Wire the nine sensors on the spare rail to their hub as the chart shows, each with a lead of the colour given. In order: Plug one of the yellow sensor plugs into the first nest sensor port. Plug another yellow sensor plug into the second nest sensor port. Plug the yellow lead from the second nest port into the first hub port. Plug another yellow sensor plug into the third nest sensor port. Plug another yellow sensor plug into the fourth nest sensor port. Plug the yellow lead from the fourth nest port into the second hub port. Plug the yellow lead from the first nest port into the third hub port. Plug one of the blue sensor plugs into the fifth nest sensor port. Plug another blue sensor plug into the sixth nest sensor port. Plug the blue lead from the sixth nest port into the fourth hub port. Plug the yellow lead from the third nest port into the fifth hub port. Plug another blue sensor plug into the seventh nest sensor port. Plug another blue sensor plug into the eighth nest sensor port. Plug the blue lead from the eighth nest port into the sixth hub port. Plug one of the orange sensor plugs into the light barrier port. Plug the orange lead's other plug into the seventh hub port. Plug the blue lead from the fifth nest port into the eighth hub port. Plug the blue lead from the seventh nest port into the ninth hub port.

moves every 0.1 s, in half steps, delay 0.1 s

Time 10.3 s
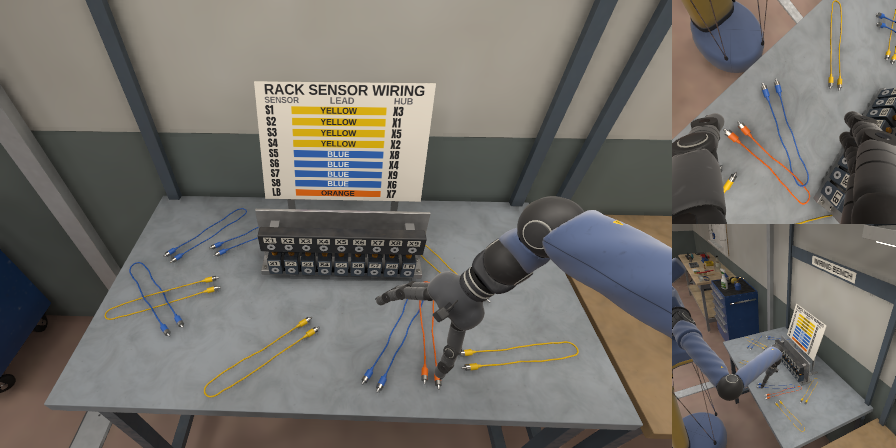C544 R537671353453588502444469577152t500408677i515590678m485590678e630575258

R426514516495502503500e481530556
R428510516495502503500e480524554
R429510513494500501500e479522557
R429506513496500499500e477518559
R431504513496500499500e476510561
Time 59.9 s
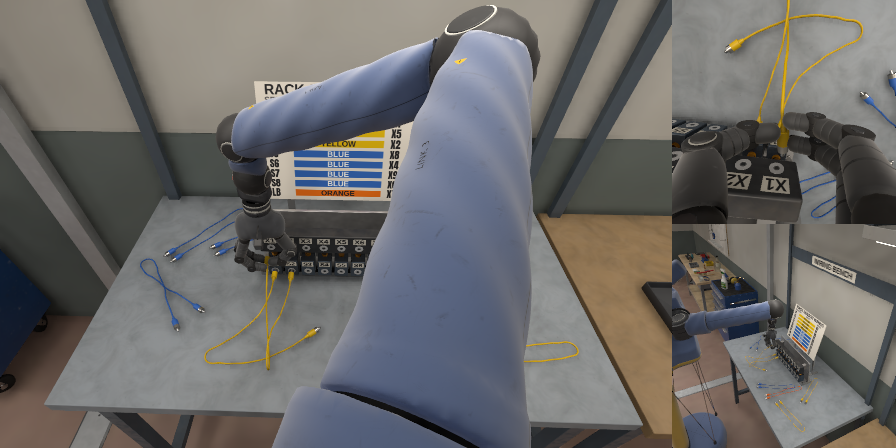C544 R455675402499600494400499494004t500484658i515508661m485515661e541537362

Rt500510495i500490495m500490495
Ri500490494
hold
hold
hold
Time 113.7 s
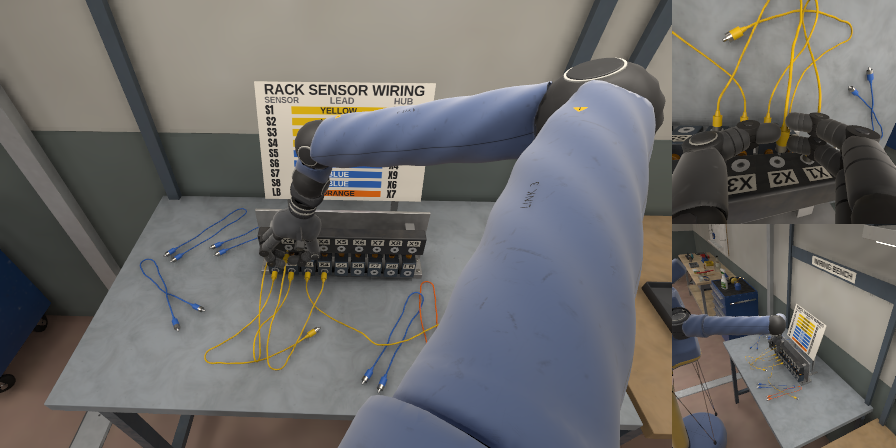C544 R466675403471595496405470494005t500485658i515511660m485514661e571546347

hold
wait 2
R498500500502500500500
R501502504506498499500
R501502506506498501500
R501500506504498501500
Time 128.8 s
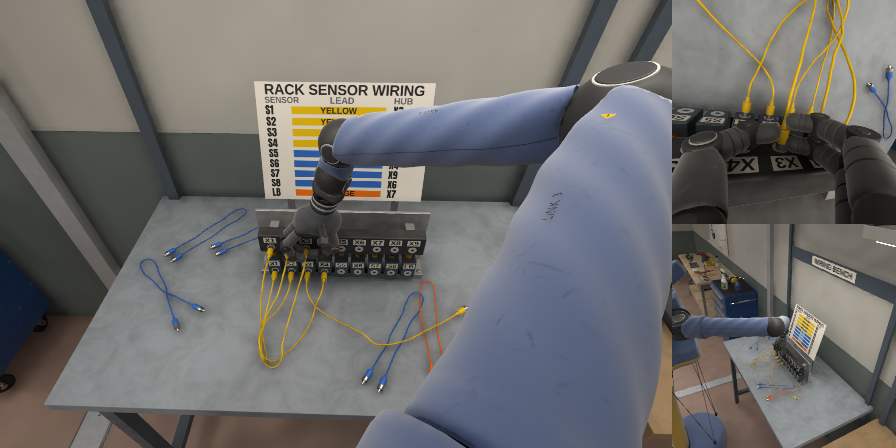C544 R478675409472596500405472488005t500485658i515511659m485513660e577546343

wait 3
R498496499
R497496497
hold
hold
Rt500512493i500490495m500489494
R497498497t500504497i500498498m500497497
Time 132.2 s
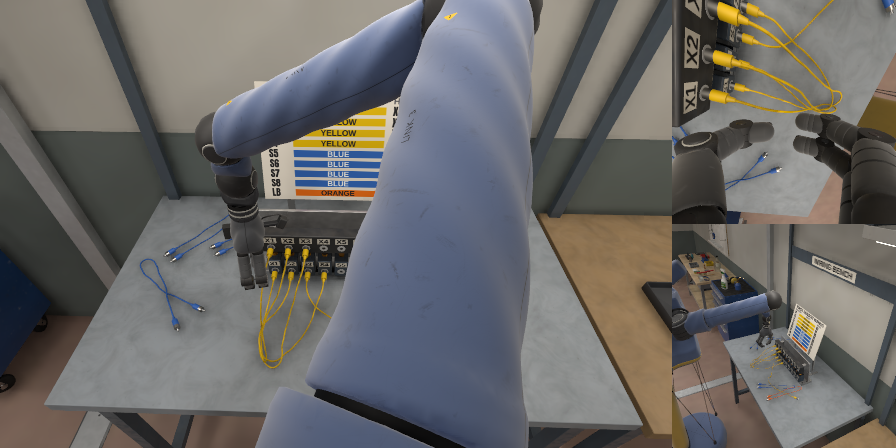C544 R451669388501600492526492404023t500477659i515522660m485522660e535525361

R451518493504424501500
R451520493502422501500
R453522495503422503500e463528515
R453524495503422503500e466530514
R455528494501422504500
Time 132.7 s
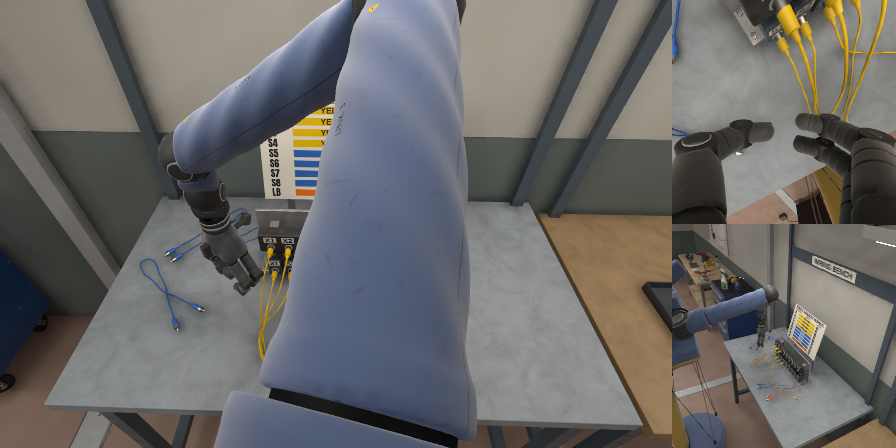C544 R438675388505600497583494445023t500477659i515522660m485522660e518525365

R452526495501422504500
R452528495501424504500e468532512
R452526495501422504500e476540512
R453528495501422504500e463522509
R453528495501422504500e461518508
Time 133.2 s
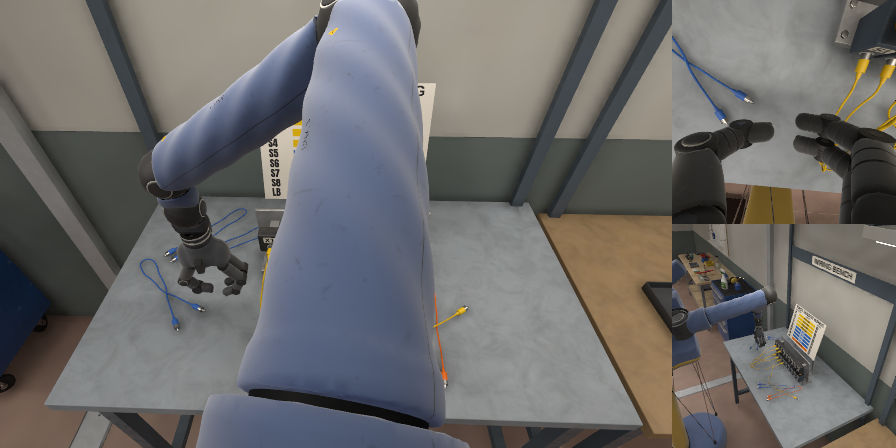C544 R426683387503600500599497515023t500477659i515522660m485522660e507530368

R453526495501424504500e471536509
R456526496499428504500e469532508
R460522497499434502500e458514504
R468516497500450502500
R478510495500466502500
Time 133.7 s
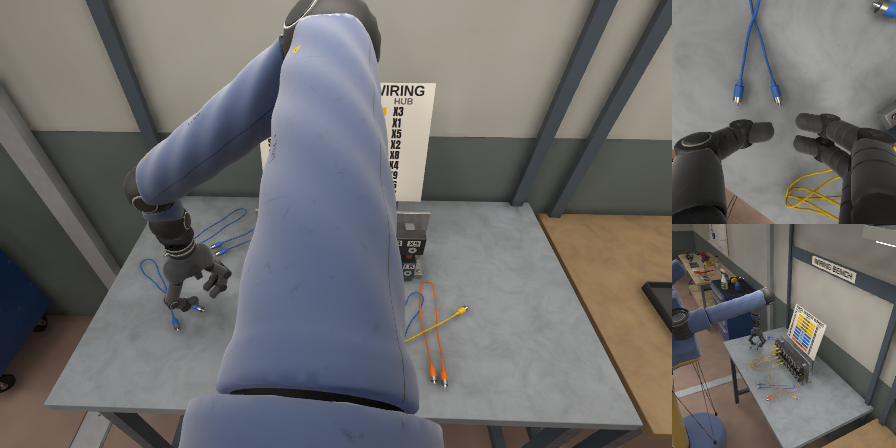C544 R414690387500600500567500574023t500477659i515522660m485522660e496535370

R489504497500482502500
hold
hold
hold
R488510503500496500500
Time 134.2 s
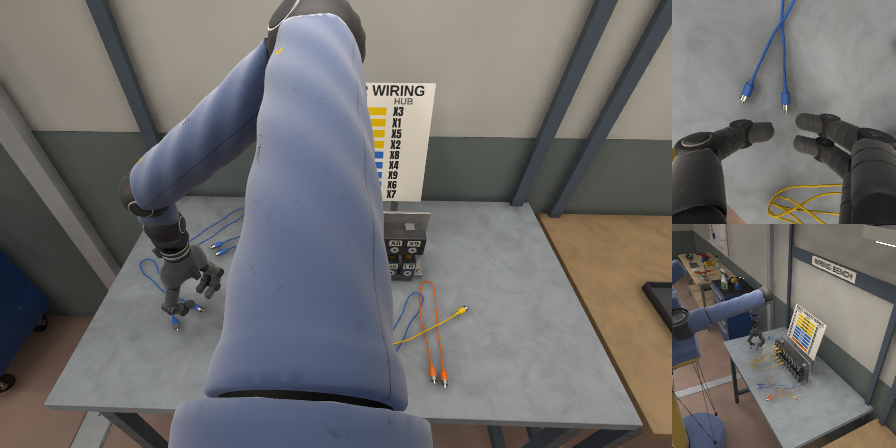C544 R412692386499600500554500584023t500477659i515522660m485522660e493535370

R478524510500492498500
R467538516500488498500
R462546522502486500500
R473546515502490500500
R487540505502494500500
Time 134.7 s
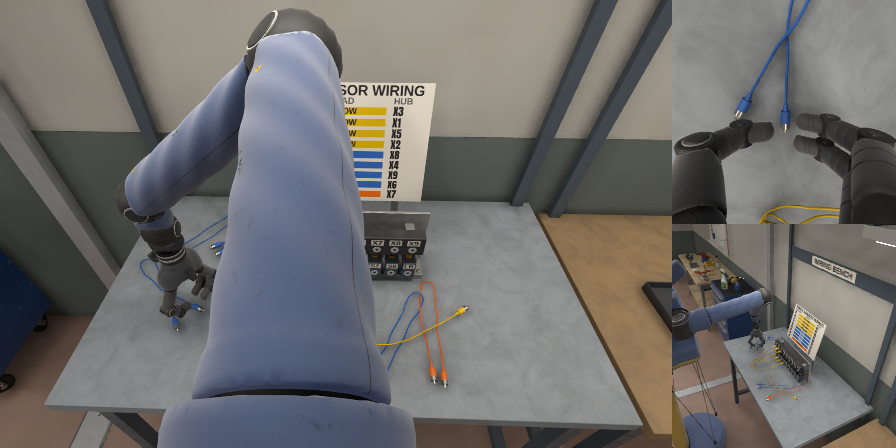C544 R406700390500600500547500588023t500477659i515522660m485522660e485541371

R496530499
R498524499
hold
R500502498
hold
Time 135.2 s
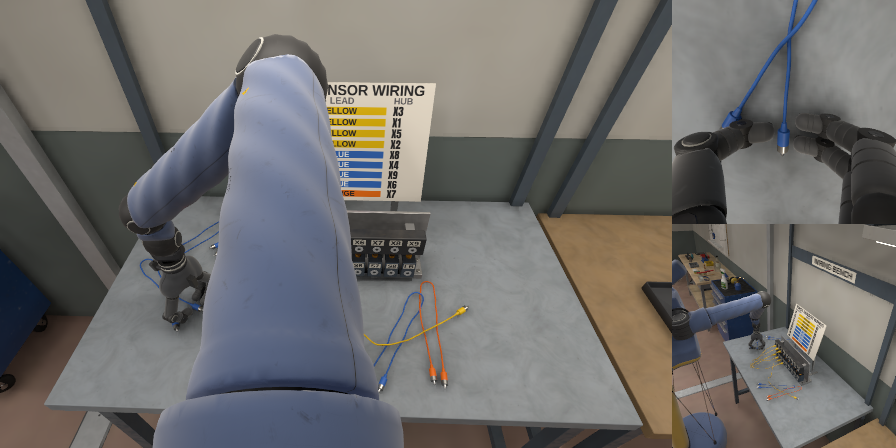C544 R404708391500600500545500589023t500477659i515522660m485522660e481547371

hold
Rt500501500i500498500m500498500
R499498496t500504500i500495500m500495500
hold
R500500498t500504500i500495500m500495500
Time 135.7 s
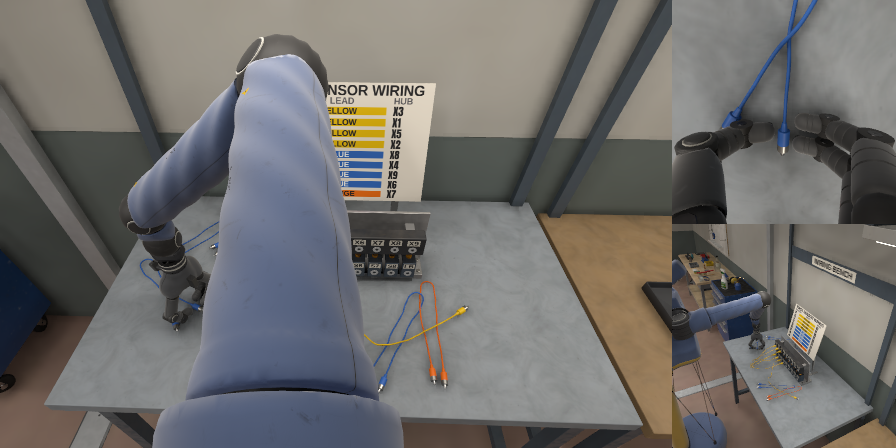C544 R404708391500600500545500589020t500478659i515521660m485521660e482547371

Rt500503500i500495500m500495500
Rt500503500i500495500m500495500
Rt500498500i500495500m500499500
Ri500495500m500501500
Ri500495500
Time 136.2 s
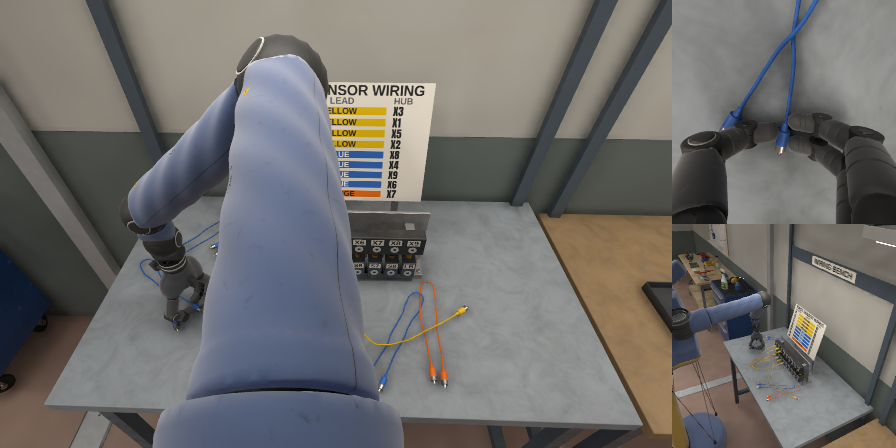C544 R404708391500600500545500589009t500482659i515513660m485515660e482547371

Ri500495500
Ri500495500
Rt500502500i500500499
Rt500507497i500497498m500495498
R497496497t500513494i500493495m500491496
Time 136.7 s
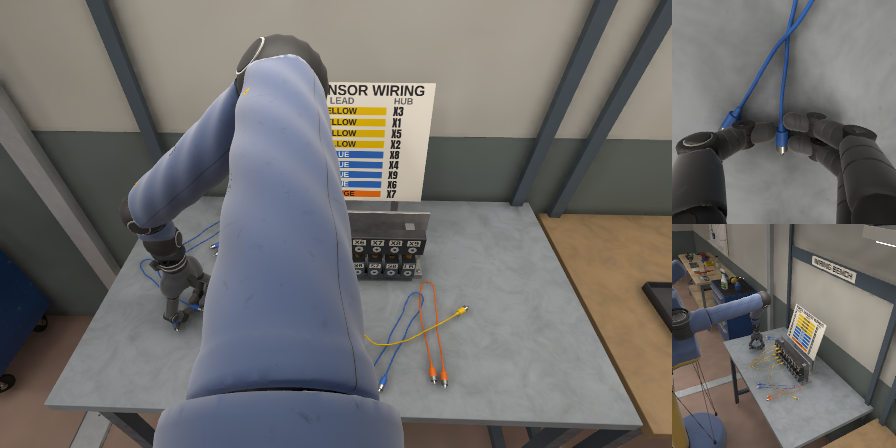C544 R404708391500600500545500589010t500480659i515508660m485516660e482547371

R497480497t500515492i500489494m500488494
R498460499500502500500t500514492i500488493m500488494
R500436498500504500500t500514492
R497416497500506500500
R496400493500508500500t500511495i500490495m500491496
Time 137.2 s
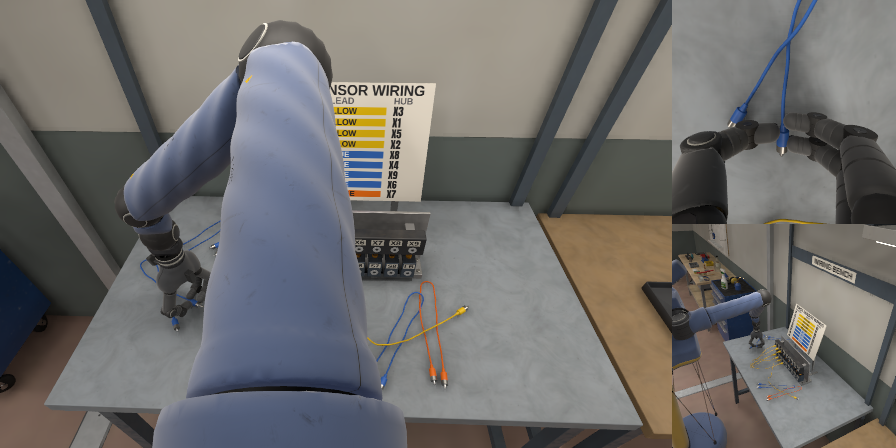C544 R404700391500600500546500589005t500484657i515509659m485514659e484542371

R496388491498510499500t500511494
R494378485498512499500t500513493i500488494m500489495
R491370480498514499500t500514492i500487493m500487494e518416479
R493364479498516499500e519414475
R493362479498516499500e522414472
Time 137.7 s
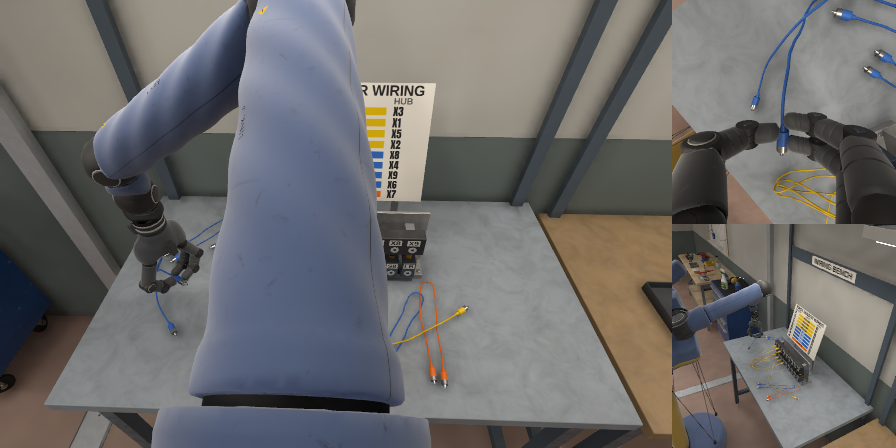C544 R403671388500600500555500584005t500484658i515508660m485514660e490521367

R493364479498516500500t500515492i500487493
R493364479498516500500
R493362479498516500500
R492364477498516500500
R491364480499514502500
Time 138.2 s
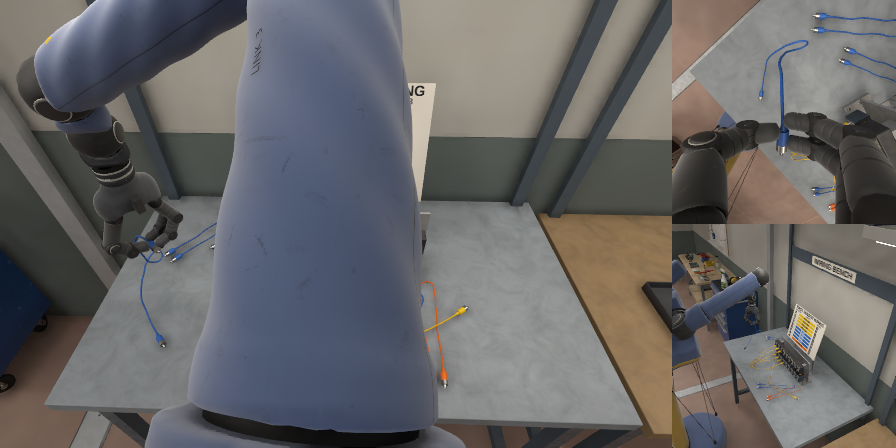C544 R402634383499600500566501575005t500484658i515508661m485514660e498498358

R491364480500514502500e525430459
R494364483503512503500e526430455
R494364485503510505500e530434454
R495366489506510507500e536440452
R498368492508508508500e538444452
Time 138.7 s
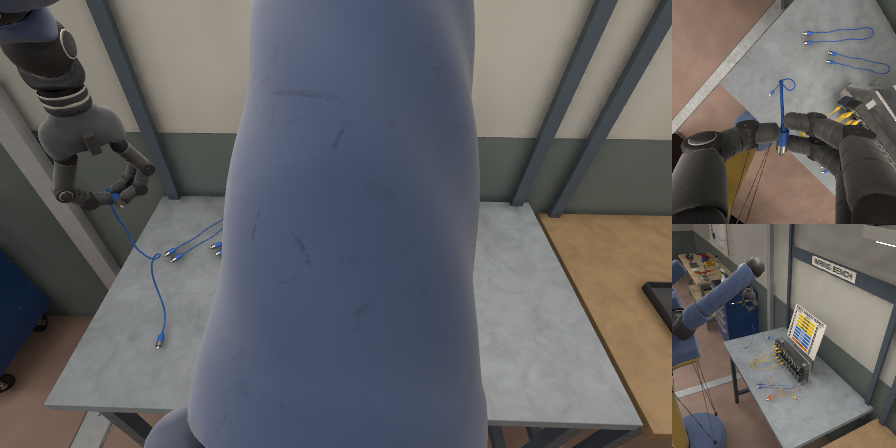C544 R401599378495600503575502566005t500484658i515508661m485514660e507479346

R497384495511506510500e537452456
R497402497510504508500
R497428497508502506500t500514492
R498454499506504507500
R504488499501512506500t500515491i500486492m500487493
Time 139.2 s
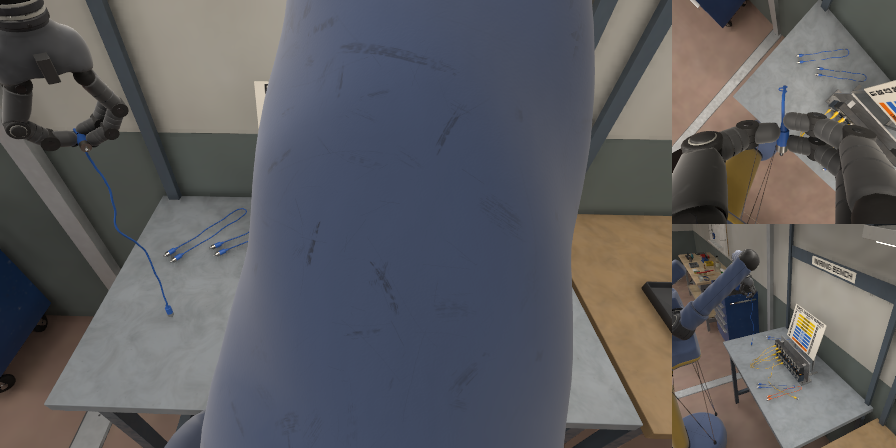C544 R401571377487598512578502563005t500484658i515508661m485514660e516466334

R512518499495526503500
R527540502490544502500
R542550502486560501500
R558554502483572498500e531542525
R568556502483580496500e532542523
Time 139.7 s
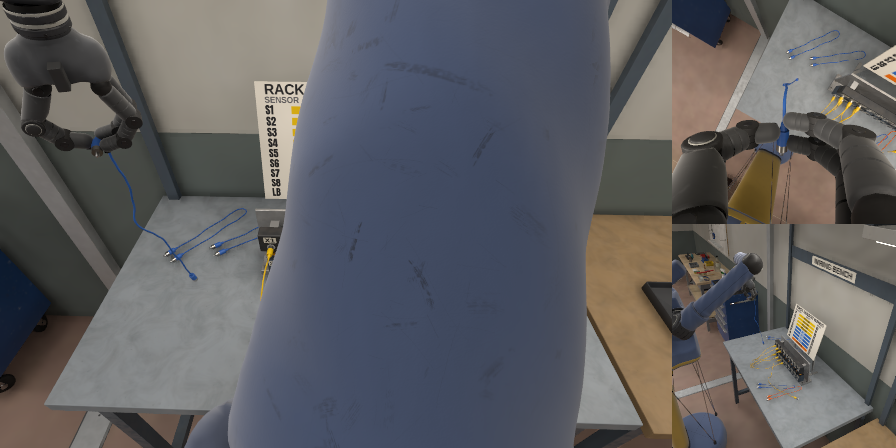C544 R407576378487599511593508535004t500484658i515508661m485514660e522472338

R573558503485582497500e541548523
R575558504487582497500e546550522
R576558506488584495500e544538512
R576558506490584494500e537518499
R575558504493584496500e545524499
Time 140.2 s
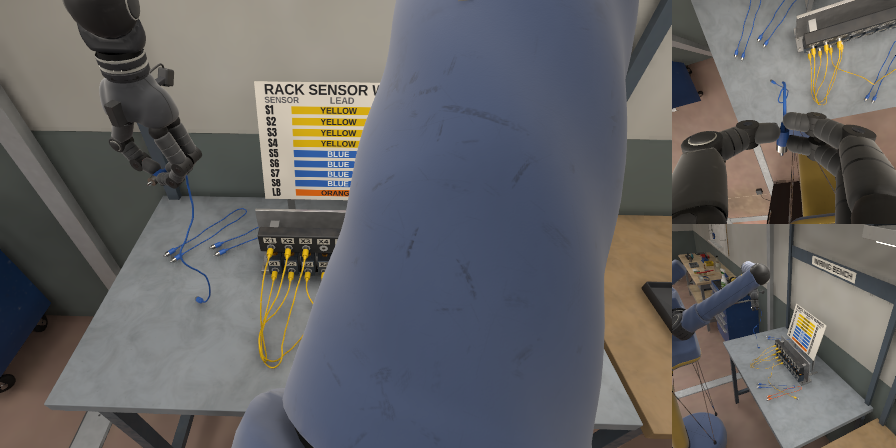C544 R428592380495600503591506460004t500484658i515508661m485514660e533484342

R577558504493584496500e555542505
R580560505493584496500e562556508
R580560505493584498500e565560505
R579560503493584498500e568562502
R579564503493584498500e570564499
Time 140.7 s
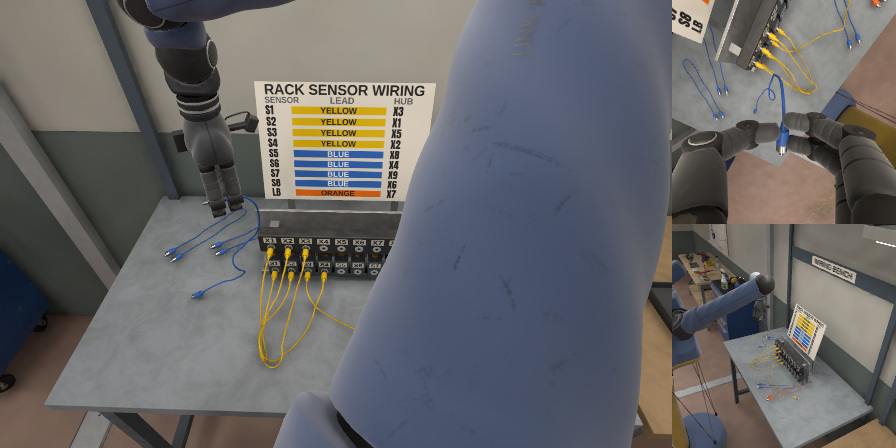C544 R449609382498600499536500407004t500484658i515508661m485514660e548494343

R577574504493584498500e569572498
R578586506492584500500e571580495
R575600504490580500500e570588493
R573612505490578500500e568592492
R569622504490572500500e564600491
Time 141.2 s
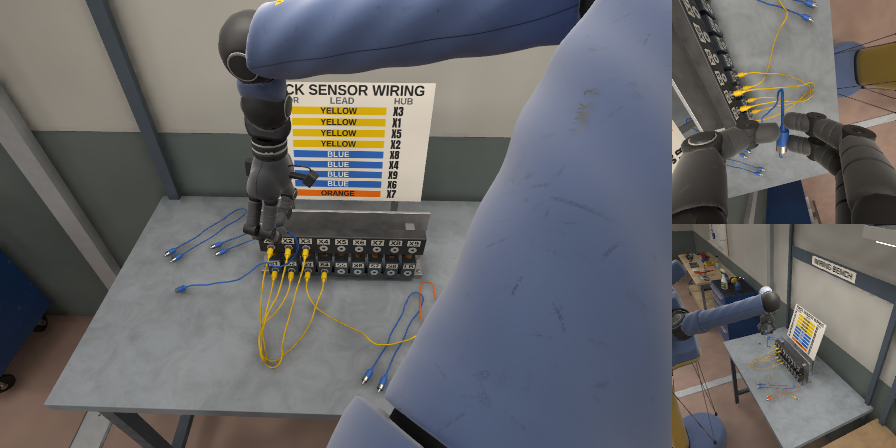C544 R471631384494600493460491409004t500484658i515508661m485514660e567514341

R563622503491566504500e562600485
R562626501491566506500e566602476
R562624501494566508500e572600464
R562624501495564512500e573602453
R561620504495562514500e568600448
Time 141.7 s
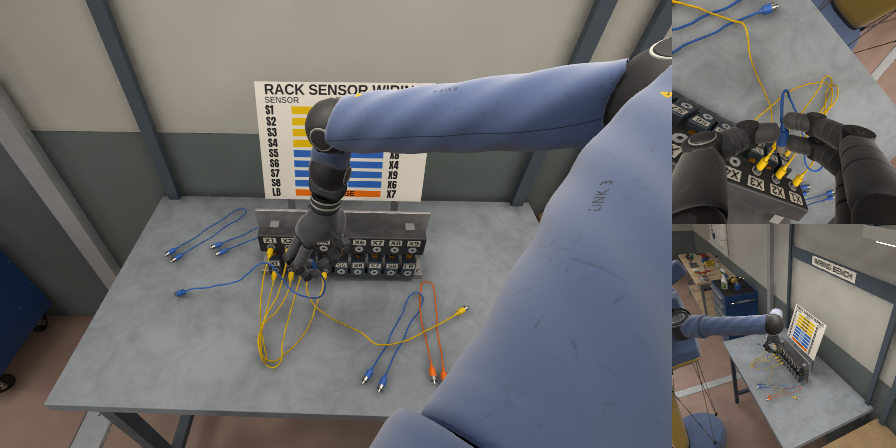C544 R488665386484598489414481453004t500484658i515508661m485514660e584540336

R552610520497552511500e548590461
R538594536498540511500e527576477
R520570549501524506500
R509550553503512503500
R502532549
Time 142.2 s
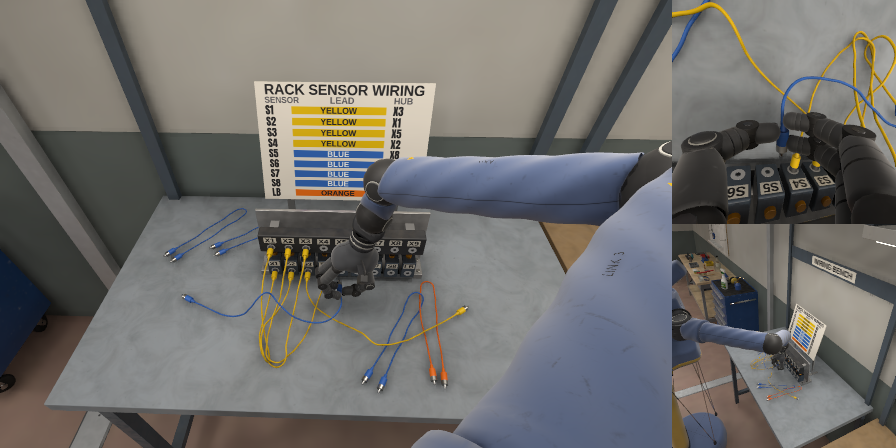C544 R500693393472596494404471493004t500484658i515508661m485514660e593560330

R501520539
R499506521
R497500505t500512494i500489494m500489495
Rt500511494i500490494m500490495
R498496499502500500500
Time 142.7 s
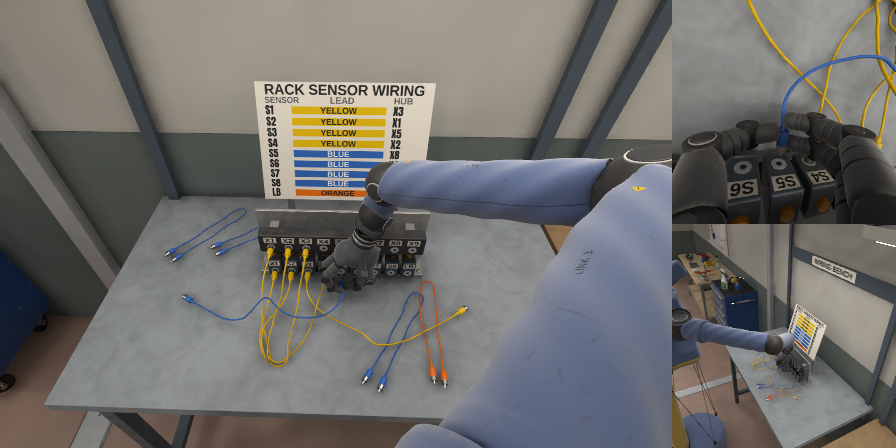C544 R501698402471595495405470495004t500484658i515508661m485514660e590564333

hold
hold
R496498501502502500500
R497498503502508500500
R496498507504512499500
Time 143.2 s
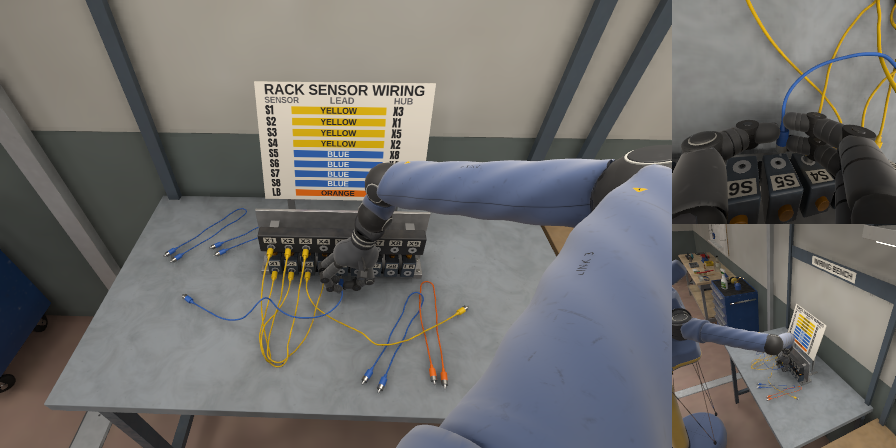C544 R501699402471596497405471495005t500484659i515508661m485514660e590564333

R496498509504512499500
R496498509
R498498509502502500500
R498498509504502499500
R499496506506502501500
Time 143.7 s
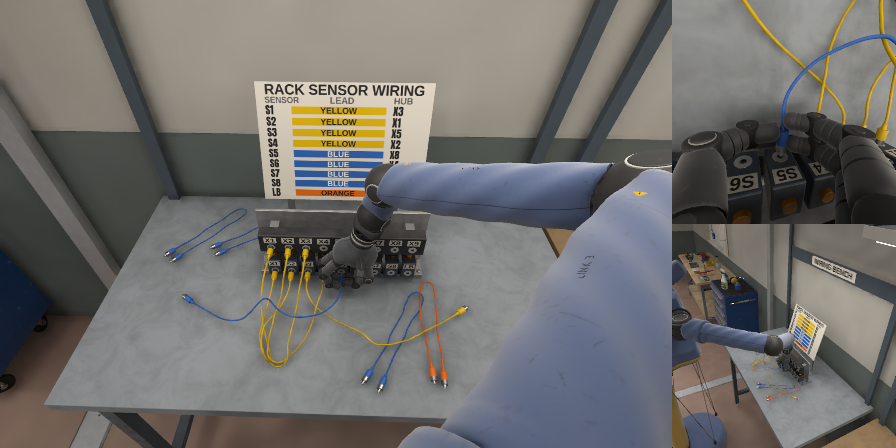C544 R500699405471596501404471501005t500484659i515508661m485513660e590565333

R499494506506502501500
R500494508508502500500t500513493i500489494m500490495
R500494510t500514492i500488493m500488494
R501494512504502499500
R499496515t500512493i500489494m500490494
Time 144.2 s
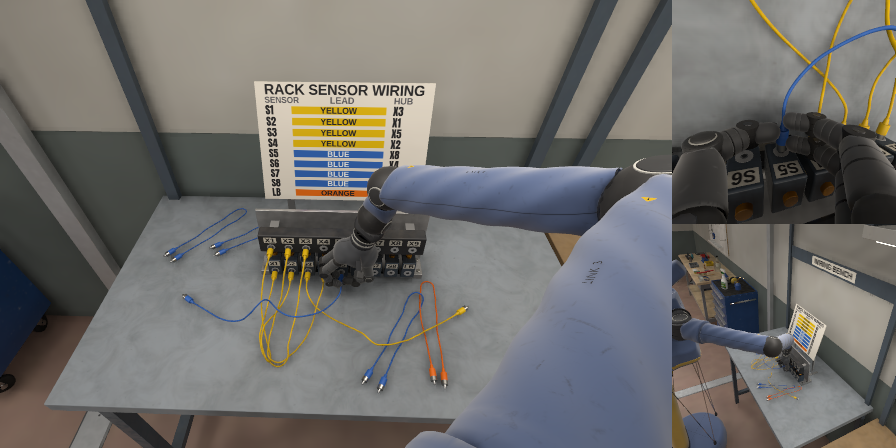C544 R501699407471596506404471501004t500484659i515508660m485513661e592566331

R499496515t500510495i500491496m500492496
R499496513t500507496i500493497m500494497
R499494515t500505498i500495498m500496498
R500496498
hold
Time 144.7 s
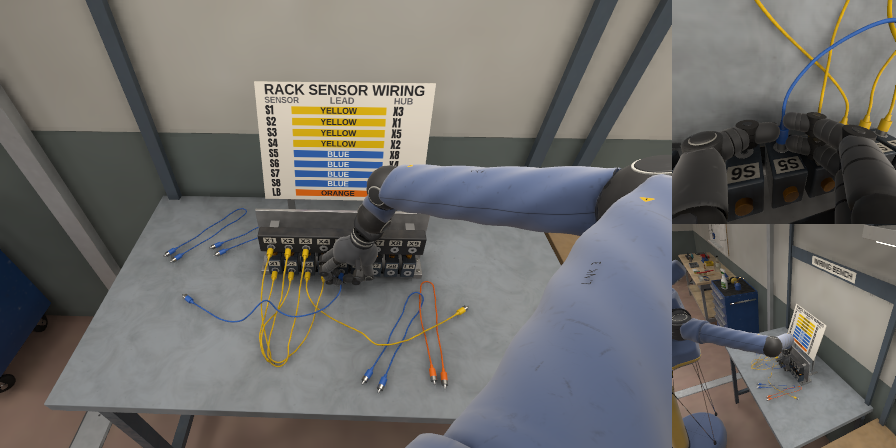C544 R501698408471596507404471502005t500483659i515508661m485513661e591566331

Rt500505497
hold
Ri500495498
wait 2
R499498496
R499498494
hold
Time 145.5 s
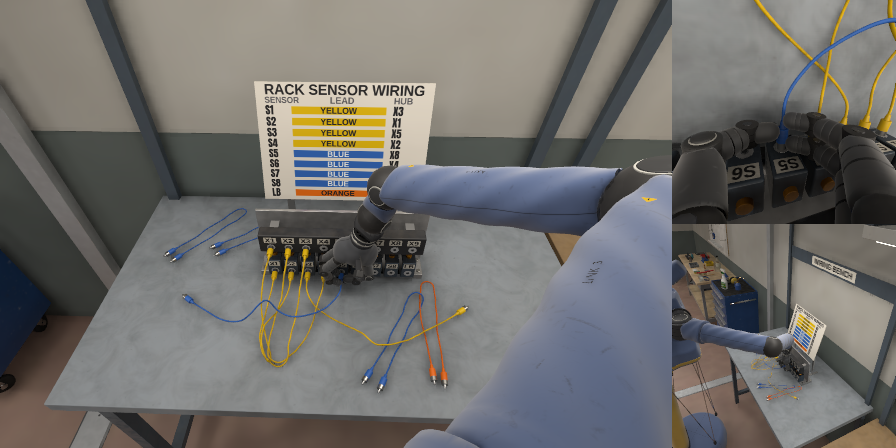C544 R501698408471596507404471502005t500483659i515508661m485513660e592566331

hold
Rt500504498i500496498m500497499
R497500495t500501498i500502498m500501499
Rt500496500i500510499m500506500
Rt500493500i500512499m500509500
Rt500493501i500512500m500508500
R498496499t500496500i500507500
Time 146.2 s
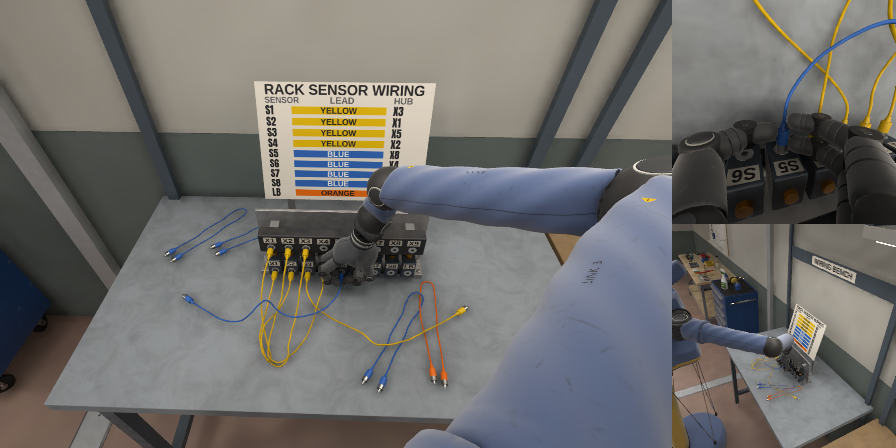C544 R501699407471596507404471502014t500480659i515515660m485518660e592566331

Rt500499499i500503500
R500492498
R503478489
R506462476500500498500
R506450455496500493500
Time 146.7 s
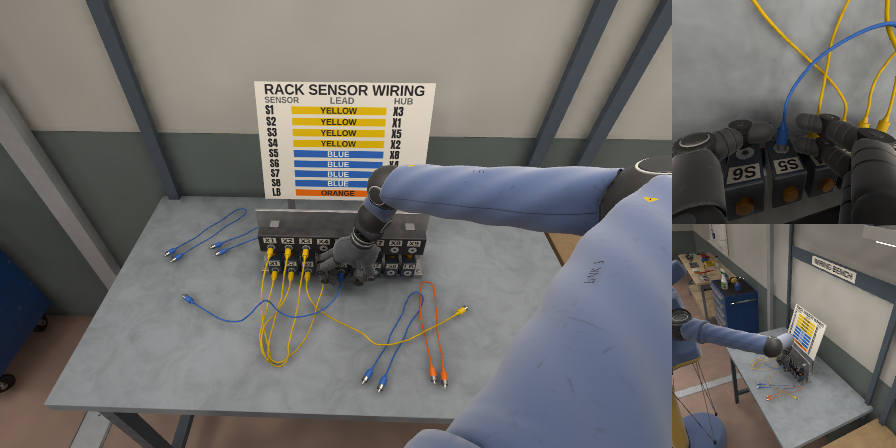C544 R501697407471596506404471502024t500476658i515522660m485523660e593566330

R497442437493498487500e507464496
R480442427492492483500m500499500
R459444426493482481500
R427454435494466483500e449458552
R397464449495452489500e424466570
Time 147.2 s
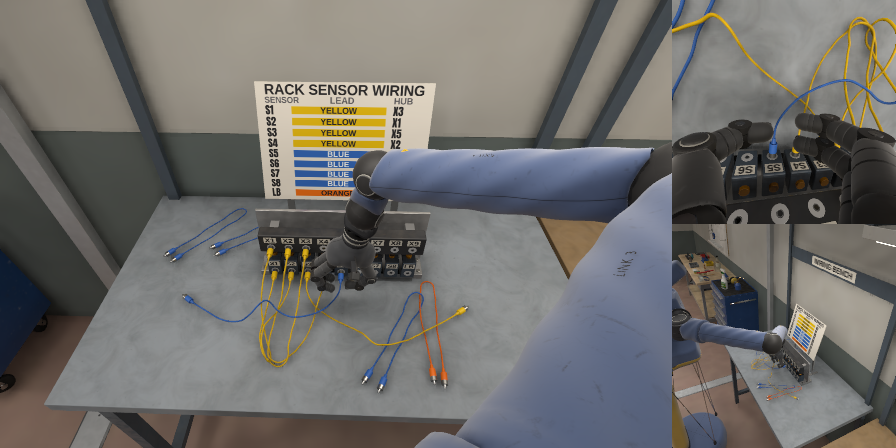C544 R499684391482598502402482497023t500476658i515522660m485522660e594556329

R379470459498444492500e408470578
R374472465499442494500
R371472470501438496500
R372478474501436498500e387480569
R372482490501432498500e374476568
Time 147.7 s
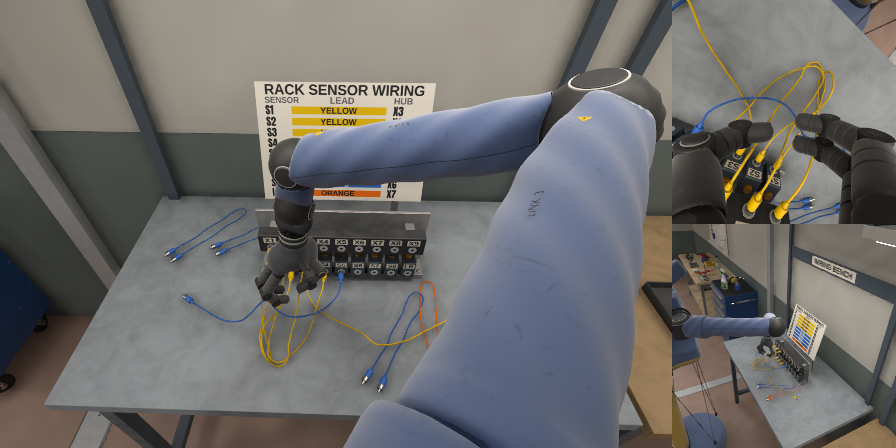C544 R469676380491599495414489449023t500476658i515522660m485522660e570548349

R372490509501428498500e366480566
R377498534503426497500e358482559
R388512554504426499500e361490548
R402520571506428501500
R416524586506432501500
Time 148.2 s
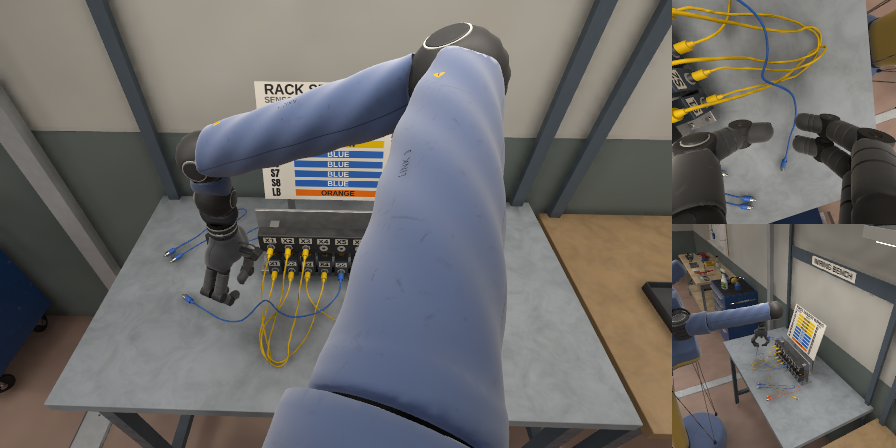C544 R437676385498600493464492407023t500476658i515522660m485522660e532542365

R433532597506436501500
R441534603507440502500e397516517
R444536608507442502500e398518513
R446536608507444502500e391518508
R450534601507448502500e398528504
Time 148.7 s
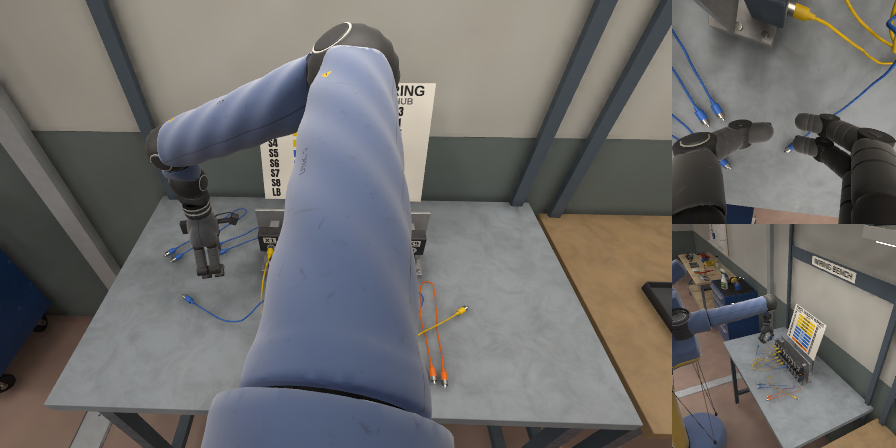C544 R418684411501600495523495403023t500476658i515522660m485522660e501545371

R456528591507452502500e416544502
R470522569507464502500e445548501
R480516546507476502500e465538500
R493506522e484522500
hold
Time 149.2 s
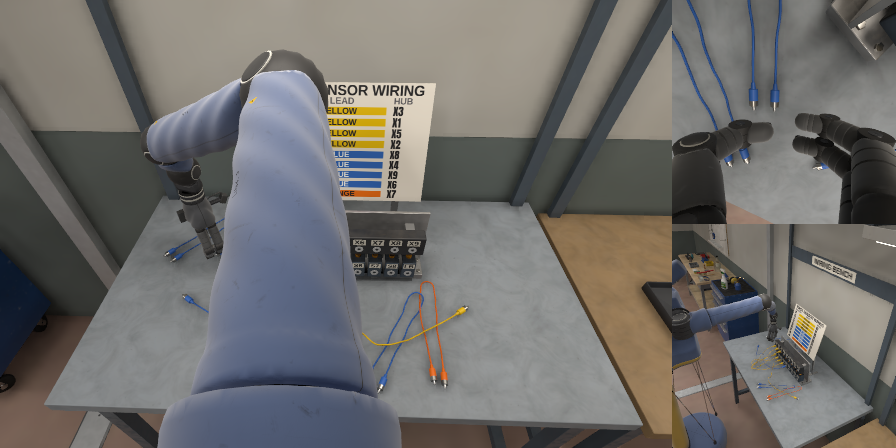C544 R407692433500600498558499419023t500476658i515522660m485522660e481553371

R502496500502500501500
hold
hold
hold
hold
R500498498
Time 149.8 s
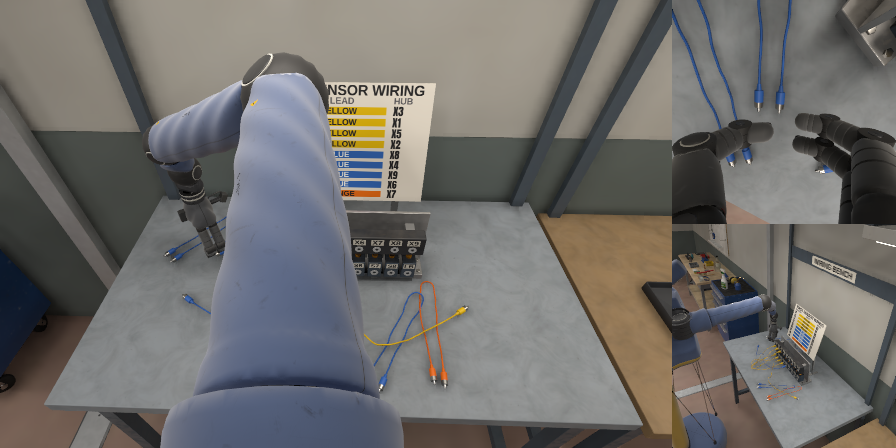C544 R407692434499600500559500420023t500476658i515522660m485522660e482553371

hold
R500498498
R500498498
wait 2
R510504500t500492500i500509500m500509500
R520508499500502498500t500486504i500517507m500517507
R525510500t500483512i500519516m500520516
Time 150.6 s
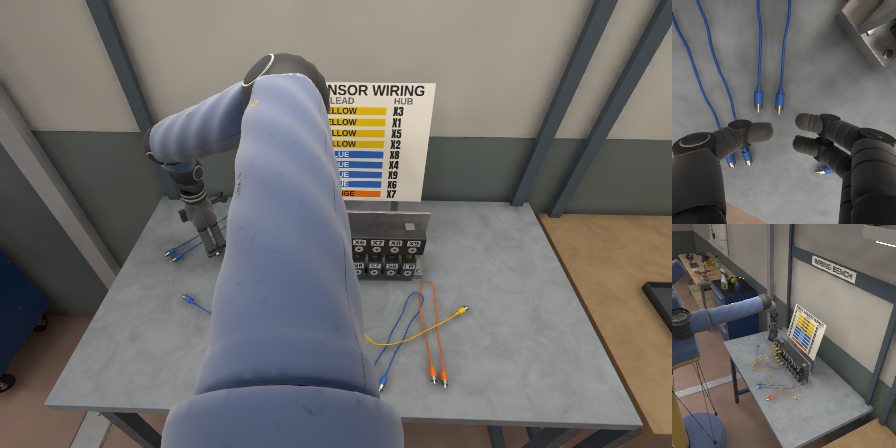C544 R408693434499600500559500420026t500474658i515524660m485523660e483553371

R525510500t500483517
R525512500502502500500
R523512501i500504504m500504504
R518516498500502498500
R514522497
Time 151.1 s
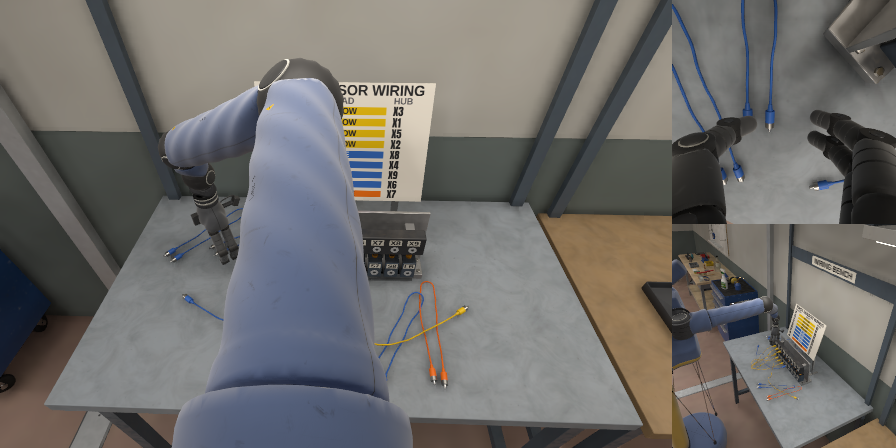C544 R415697435500600500558500418069t500452677i515544676m485544676e487555372

R505524497
R501522498e498538500
R500512498e498532500
Re496518501
hold
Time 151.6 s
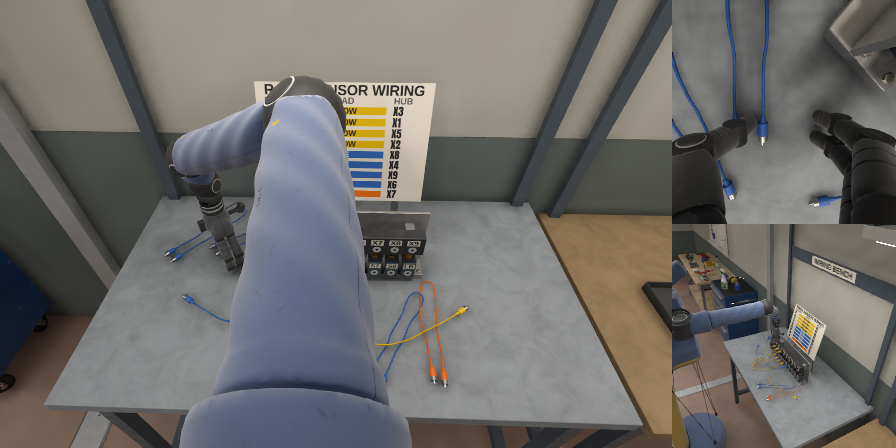C544 R417703435501600500557499418071t500452676i515546678m485547678e488561372

hold
hold
hold
R500502498t500502496i500498496m500497496
R500508498t500508490i500489484m500489484
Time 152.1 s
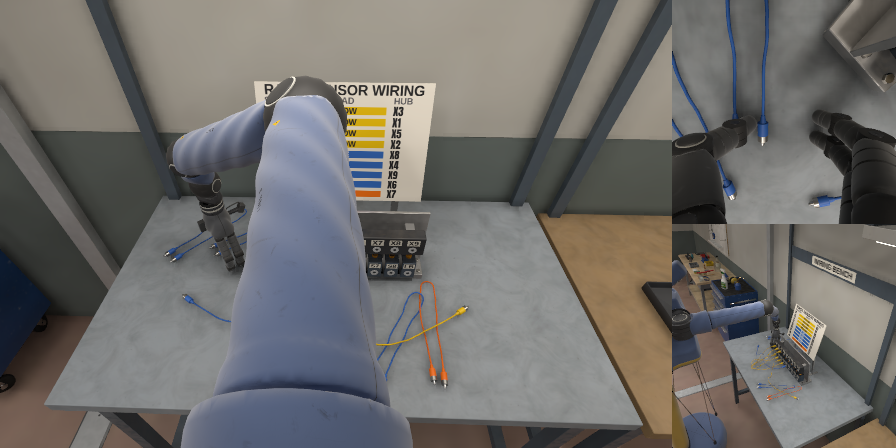C544 R417703435501600500557499418072t500452676i515546678m485547678e488561372

R500514498t500511485i500488483m500488483
R500516498t500512487i500490488m500490488
R500514498t500508492i500490496m500490496
R498510499i500490499m500490499
R498506499t500503499i500494500m500494500
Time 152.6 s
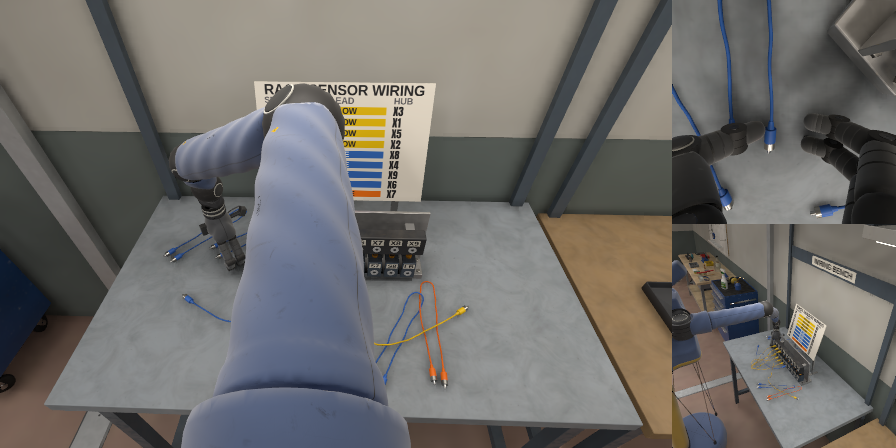C544 R418707435501600499557499418041t500467660i515531661m485531661e487564372

R500502498t500504500i500495500m500495500
R500506498t500504501
Rt500503500i500499499m500499499
Rt500507498i500496498m500496498
R499502496t500512495i500492496m500492496
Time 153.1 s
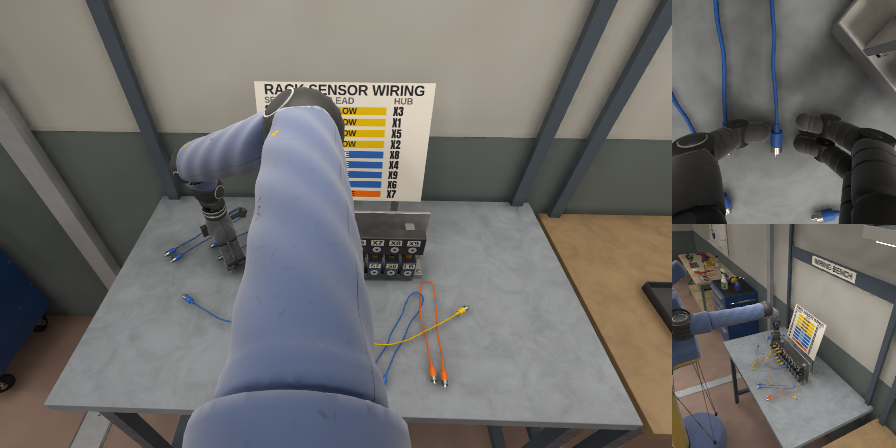C544 R418708435500600500557500418027t500473658i515523660m485523660e487565372

Rt500514494i500489495m500489495
Rt500509496i500492497m500492497
Rt500492505i500506504m500507504
Rt500490506i500510505m500509505
Rt500489506m500510505
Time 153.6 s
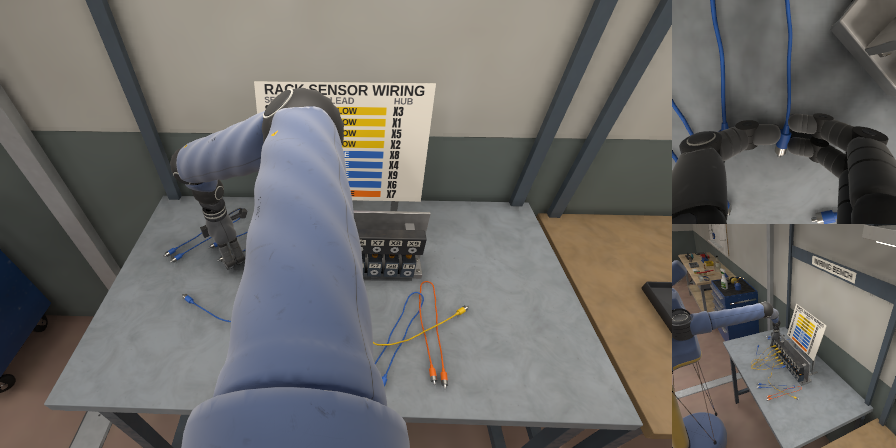C544 R418708435501600500557499418009t500483655i515515657m485516657e487565372

Ri500506502
Rt500495503
hold
hold
hold
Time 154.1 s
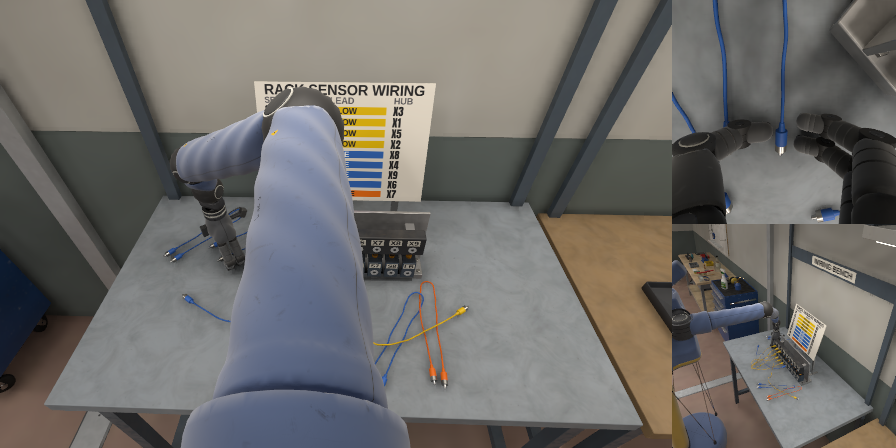C544 R418707435501600500557499418026t500475659i515524660m485523660e487565372

R498502499t500503501i500496500m500497500
Rt500506500i500495500m500495500
R497502497i500494500
Ri500494500m500494500
Rt500502500i500495500m500495500
Rt500502500i500495500m500495500
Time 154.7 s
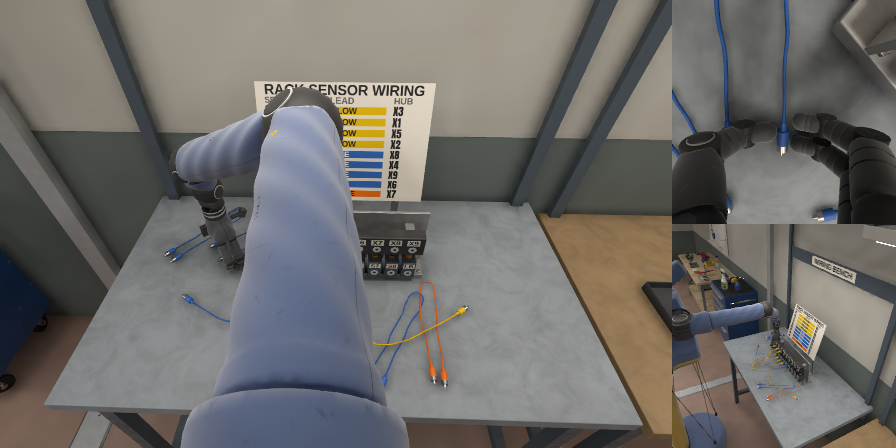C544 R417708435501600500557499418015t500480659i515518660m485518660e487565372

Rt500503500i500495500m500495500
Rt500498500i500495500m500500499
Rt500498500i500495500m500501500
Ri500495500
R498500499i500495500
